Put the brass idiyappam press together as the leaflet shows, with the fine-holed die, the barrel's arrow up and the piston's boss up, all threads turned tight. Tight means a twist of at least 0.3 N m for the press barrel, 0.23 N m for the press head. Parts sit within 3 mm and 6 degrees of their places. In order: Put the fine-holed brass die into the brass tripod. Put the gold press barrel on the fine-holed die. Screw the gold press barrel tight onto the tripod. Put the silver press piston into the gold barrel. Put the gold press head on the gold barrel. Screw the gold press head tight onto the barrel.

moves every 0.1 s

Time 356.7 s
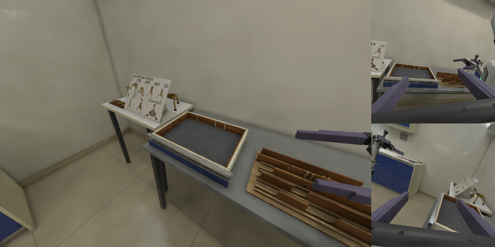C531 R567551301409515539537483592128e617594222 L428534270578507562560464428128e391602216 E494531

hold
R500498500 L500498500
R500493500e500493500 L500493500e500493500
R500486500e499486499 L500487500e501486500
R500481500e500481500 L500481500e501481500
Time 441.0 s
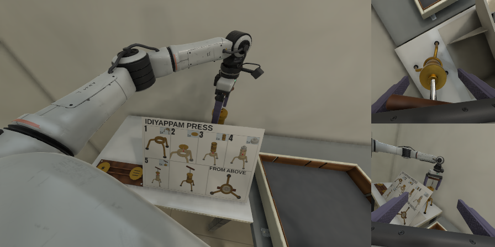C545 R598545249450515585584483552128e592588156 L537589355500600500463500407128e468530329 E530545

L500500500500448500500
L500500501501448500500
L500500500501447500500
L500500500500447499500
L500500500500447499500
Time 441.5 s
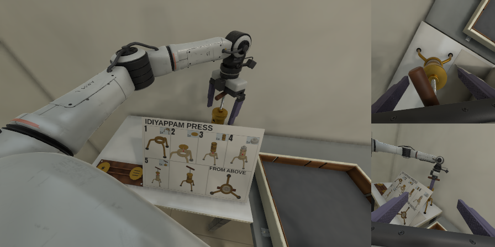C545 R598545249450515585584483552128e592588156 L537589356500600500550500413128e467530329 E530545

L500500500500448500460
L500500500500448500460
L500500500500451500460
L500500500500469500500
L500500500500489500460
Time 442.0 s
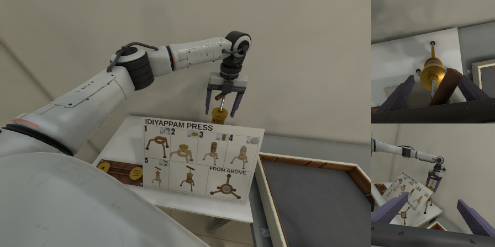C545 R598545249450515585584483552128e592588156 L537589356500600500598500482088e467530329 E530545

L500500500500499500460
L500500500500501500460
L499500500500500501460
L499500500500500500490
L499500500500500500490
L499500500500500500490
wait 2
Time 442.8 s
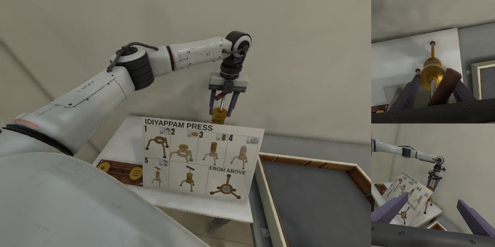C545 R597545249450515585584483552128e592588156 L537589355500600500598500483067e467530329 E530545

L498500500500523500500
L498500500500545501500
L498500500500553501500
L498500500500553501500
L498500500500554501500
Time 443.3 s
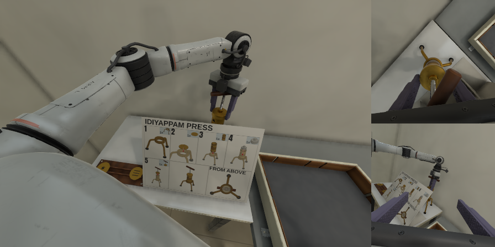C545 R597545249450515585584483552128e592588156 L537589355500600500562500422067e467530329 E530545

L498500500500554501500
L498500500500554501500
L498500501500554500500
L498500501500553500500
L498500501501553500500
